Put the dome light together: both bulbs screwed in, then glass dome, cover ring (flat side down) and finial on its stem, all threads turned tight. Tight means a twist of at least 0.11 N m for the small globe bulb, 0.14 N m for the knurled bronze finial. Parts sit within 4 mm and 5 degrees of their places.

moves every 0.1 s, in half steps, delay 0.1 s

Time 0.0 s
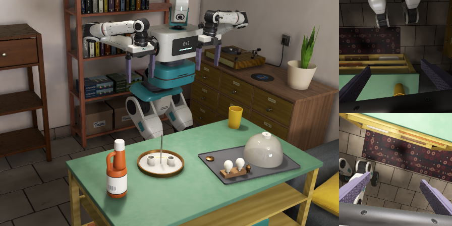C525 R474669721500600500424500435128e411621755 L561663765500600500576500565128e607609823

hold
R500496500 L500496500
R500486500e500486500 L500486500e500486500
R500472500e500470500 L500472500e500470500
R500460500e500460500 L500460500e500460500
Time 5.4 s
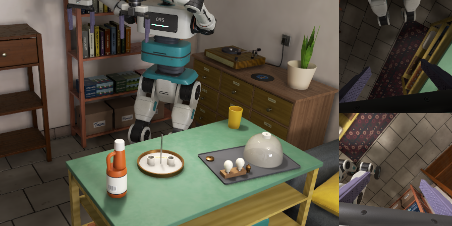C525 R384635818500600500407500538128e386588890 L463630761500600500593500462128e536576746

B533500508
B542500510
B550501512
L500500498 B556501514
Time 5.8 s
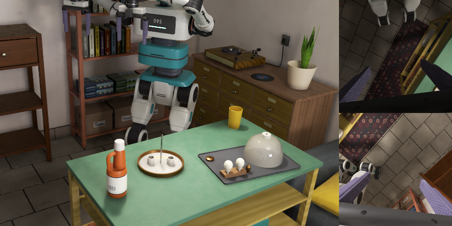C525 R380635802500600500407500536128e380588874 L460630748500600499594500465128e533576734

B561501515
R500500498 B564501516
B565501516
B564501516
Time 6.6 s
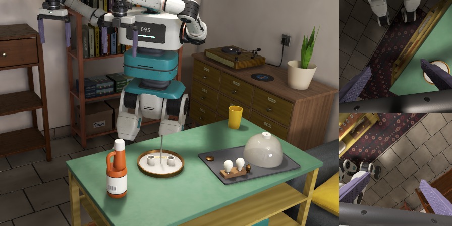C525 R367635738500600500404500527128e359588810 L452630692500600500596500474128e525576685

B537500509
B527500507
B517500505
B508500502
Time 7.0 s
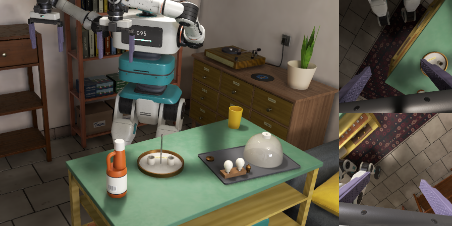C525 R363636718500600500403500524128e354588790 L450630674500600500597500477128e524576670

hold
hold
hold
hold
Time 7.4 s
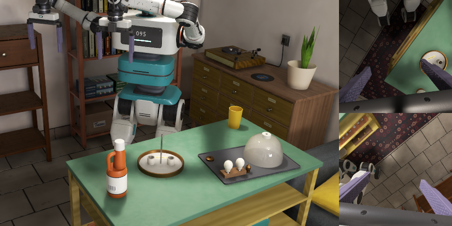C525 R363635716500600500403500523128e353588788 L450630672500600500597500477128e524576668

hold
L513506493500496500460
L528514485500490500460
L551524469500482500460
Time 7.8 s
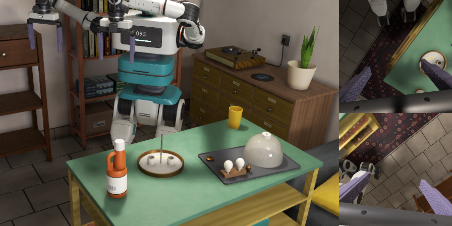C525 R363635716500600500403500523128e353588788 L452631671500600500598500479128e525576668

L571532459500476500500
L581538454502472500460
L585540453500470500460e585522491
L587542453500470498471e585520499
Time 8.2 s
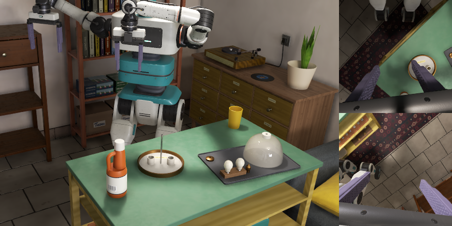C525 R363635716500600500403500523128e353588788 L467639662499600500600501498071e540581664

L586542451500472498500e580524502
L586542451500472498500e578526506
L586542451500470500500
L585542453500470500500
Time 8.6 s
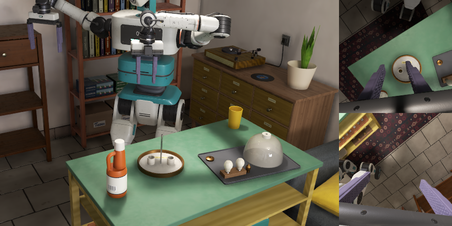C525 R363635716500600500403500523128e353588788 L487648651500600500598500520053e558586664

L585542453500470498500
L586544451500472498500
L584544450500472498500e558526522
L583544452498472500500e552524523
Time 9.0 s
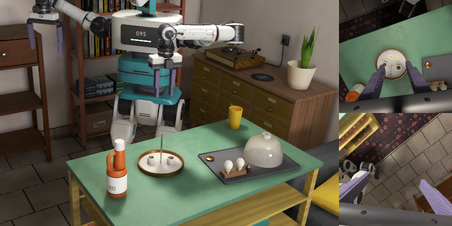C525 R363635716500600500403500523128e353588788 L506658640500600501591500542053e574594668

L583544452498472500500e548526523
L585546453500470498500e542526522
L584546450500470498500e534526520
L583548452500472500500e532528519
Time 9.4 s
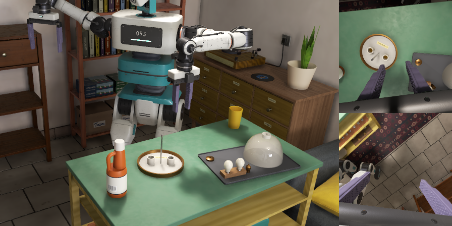C525 R363635716500600500403500523128e353588788 L525668630500600501579500561053e585599673

L583548452498472500500e526524517
L581548454498472498500e521520514
L581548454498472498500e515522510
L581552452498472500500e510520505
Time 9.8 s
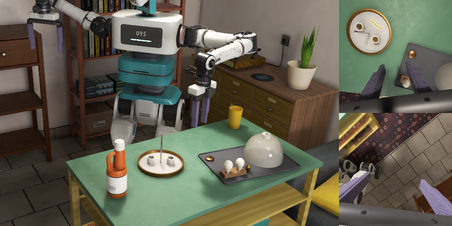C525 R363635716500600500403500523128e353588788 L543679619500600500564500577053e590605676

L581554454500472500500
L577554456500474500500
L575558456498474500500
L569562459498476498500
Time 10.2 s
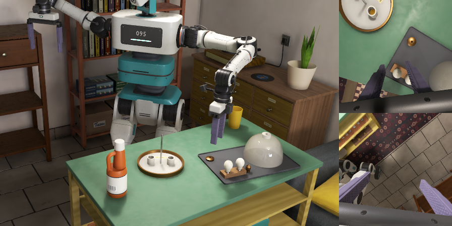C525 R363635716500600500403500523128e353588788 L561691609499600501546500589053e591610677

L560562464498480498500
L539552476498486500500
L517536488498492500500
L505518494
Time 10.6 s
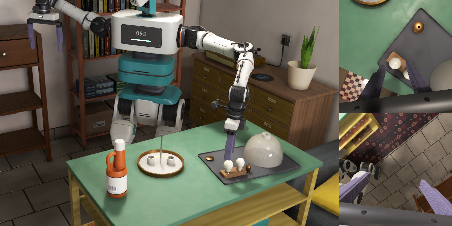C525 R363635716500600500403500523128e353588788 L572703603500600501533500594053e588616674

hold
hold
hold
hold
L498502500
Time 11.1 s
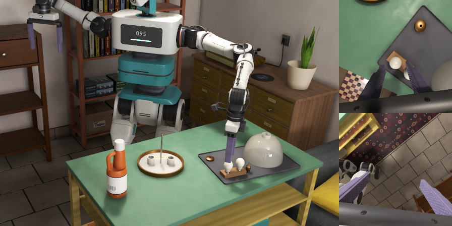C525 R363635716500600500403500523128e353588788 L573705602500600500533500594053e588617673

L498506500
L498508500
L500510500
L500510500
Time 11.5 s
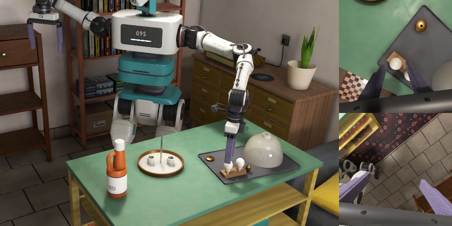C525 R363635716500600500403500523128e353588788 L572706602500600500533500594053e587618673

L500510500
L500510500
L500510500
L500510500
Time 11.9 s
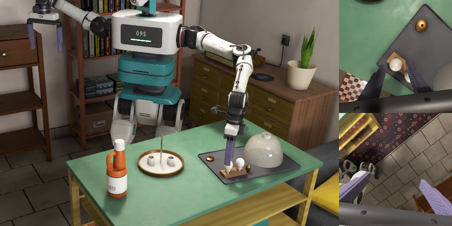C525 R363635716500600500403500523128e353588788 L572708602500600500533500594053e587619673

L500510500e495494493
L500510500e495498493
L500508500
L500510500
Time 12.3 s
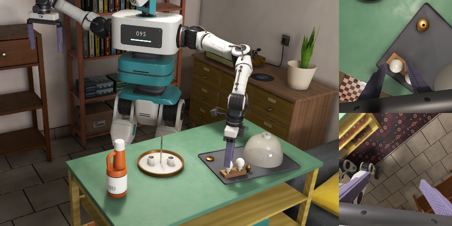C525 R363635716500600500403500523128e353588787 L572711602500600500533500594053e586619672

L500510500
L500510500
L500510500
L500510500
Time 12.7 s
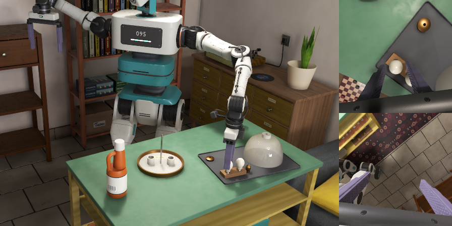C525 R363635716500600500403500523128e353588787 L572713602500600500533500594053e586620672

L500508500
L500504500
L500502500
hold
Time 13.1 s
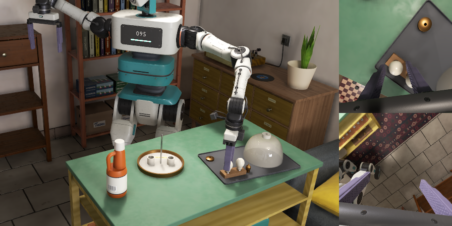C525 R363635716500600500403500523128e353588787 L572714602500600500533500594053e585621672

hold
L500500500500500500476
hold
hold
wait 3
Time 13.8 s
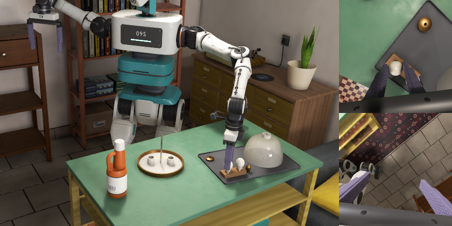C525 R363635716500600500403500523128e353588787 L572714602500600500533500594035e585621672

hold
L500500500500500500494
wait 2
L500484500
L498468500
L488450503500498500500
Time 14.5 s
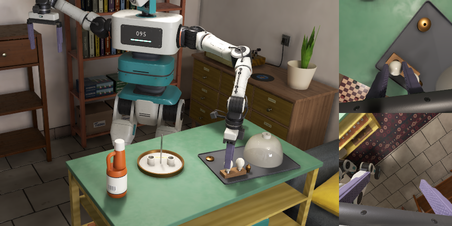C525 R363635716500600500403500523128e353588787 L572712602500600500533500594034e586620672

L471440505500496500500
L447436511502492500500
L426436516502488500500e494468495
L416442517500486500500e489468491
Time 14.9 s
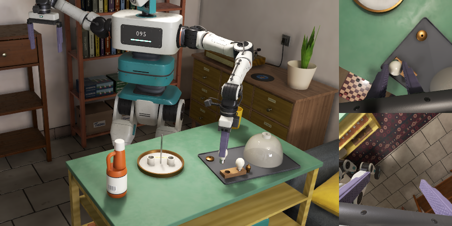C525 R363635716500600500403500523128e353588787 L563699604500600500529500596034e588615673

L414448519500486500500e485470490
L410452519502486500500
L408454519502486500500
L406456518500486502500
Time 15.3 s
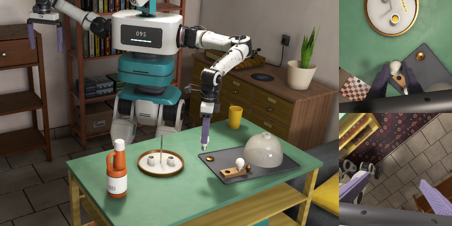C525 R363635716500600500403500523128e353588787 L544687608501600500518500598034e584608671

L405460520500484502500
L403464520502484500500e452476475
L404466518502484500500e446474474
L402470518500484500500
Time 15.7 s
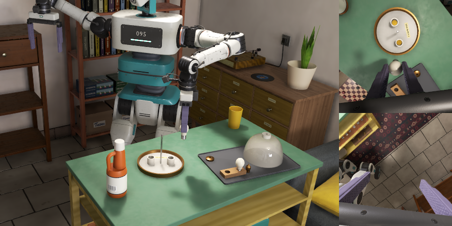C525 R363635716500600500403500523128e353588787 L523679612501600500506500600034e576604666

L401476520500486502500
L403488520500486502500
L408500519500486500500
L432520513500488500500e449500485
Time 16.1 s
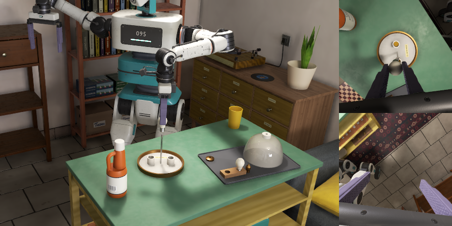C525 R363635716500600500403500523128e353588787 L501674617500600500494500600034e563600661

L461542508
L486568503500498502500
L498590500
L500596500
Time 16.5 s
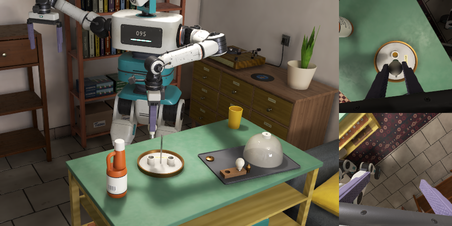C525 R363635716500600500403500523128e353588788 L493686618500600501490499599034e555604658

L500590500e490538495
L500568500
L500542500
L500518500
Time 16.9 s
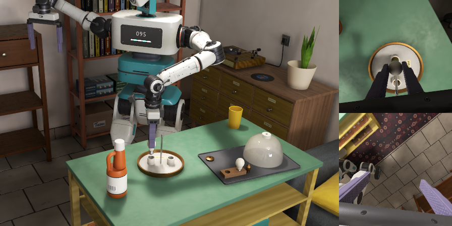C525 R363635716500600500403500523128e353588787 L493703618500600501490500600034e553612657

L502506500
hold
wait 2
L500502498
L500504498
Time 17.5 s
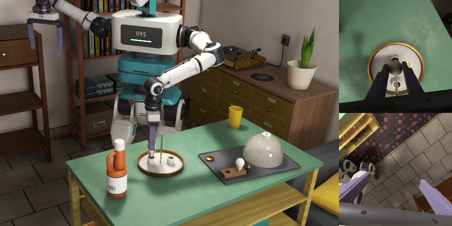C525 R363635716500600500403500523128e353588787 L493705618500600500490500600034e553614657

L498508498
L500510500
L500510500
L500510500
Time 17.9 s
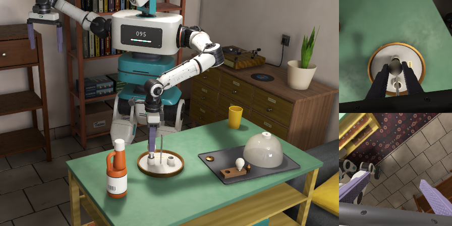C525 R363635716500600500403500523128e353588787 L493706618500600500490500600034e552615657

L500512500
L500512502
L500500500
hold
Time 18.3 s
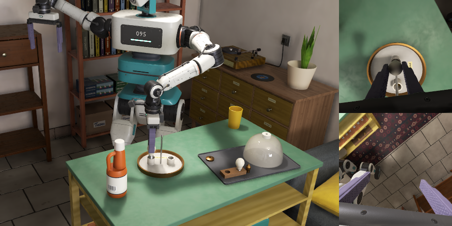C525 R363635716500600500403500523128e353588787 L493708618500600500490500600034e552616657

hold
hold
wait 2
L502502502502546500500
L502502502502592500500
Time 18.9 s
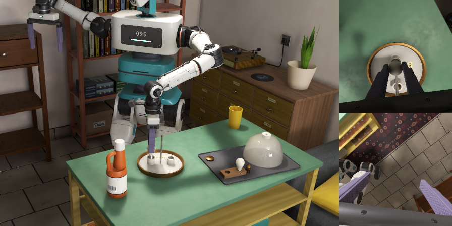C525 R363635716500600500403500523128e353588787 L493708618500600500490500600034e552616657

L502504502502608500500e500504500
L502504502502608500500
L500504502502608500500
L500504500502610500500e498506500
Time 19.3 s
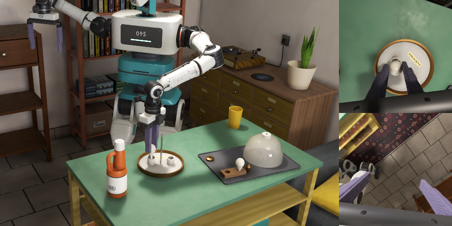C525 R363635716500600500403500523128e353588787 L493708618500600500562500579034e553617657

L500504500502610500500
L500504500500608500500
L500504500500608500500e504500502
L500504500500610500500
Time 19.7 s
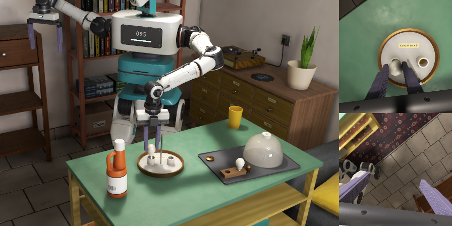C525 R363635716500600500403500523128e353588787 L493708618500600500600500507034e553618657

L500504500500610500500
L500504500500610502500e502500500
L500504500500610502500
L500504502500610500500
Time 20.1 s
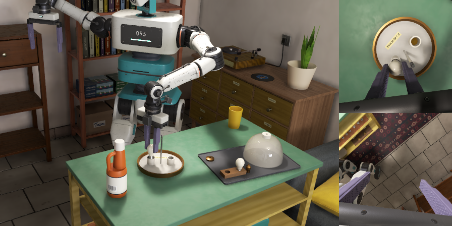C525 R363635716500600500403500523128e353588788 L493708618500600500572500430034e553618657

L500504502502608500500
L500504502502608500500e498500500
L500504502500610502500
L500504502502610500500
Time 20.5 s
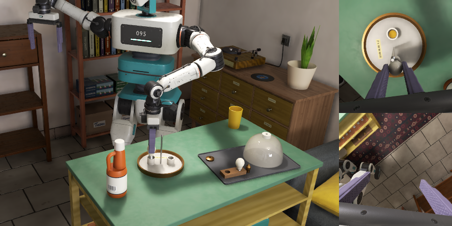C525 R363635716500600500403500523128e353588787 L493708618500600500497500400034e553619657

L498504502502610500500
L500504502502610502500e500498500
L500504502502608500500
L500504502500608500500
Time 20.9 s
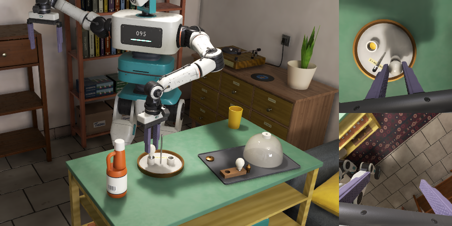C525 R363635716500600500403500523128e353588787 L493708618500600500423500436034e553619657

L500504502500610502500
L500504502500610500500e500500500
L500504502500610500500
L500504502502604500500
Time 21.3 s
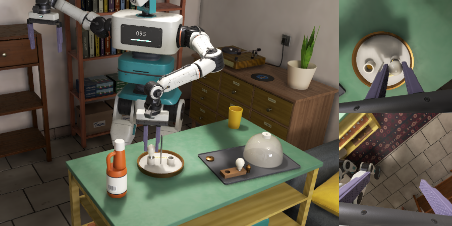C525 R363635716500600500403500523128e353588787 L493709618500600500401500514034e553620657

L500504502502578500500
L500504502502548500500
L502504502502522502500
hold
